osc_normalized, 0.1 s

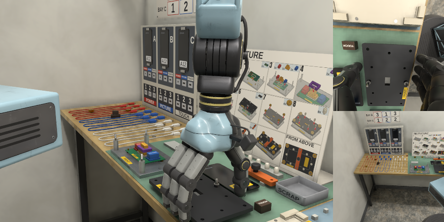R 419 -246 34, -2 2 -100, -87 50 3, 132, tips 0 -79 176, 30 76 178, 0 77 178, -30 76 179. Base. Camera -135 -482 350, 83 50 -23, 52 -85 0

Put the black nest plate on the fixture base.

[-0.003, 0.000, -0.009, 0.000, 0.000, 0.000, -0.73, 0.000, 0.000, 0.000, 0.000, 0.000, 0.000, 0.000, 0.000, 0.000, 0.000, 0.000, 0.000, 0.000, 0.000, 0.000]
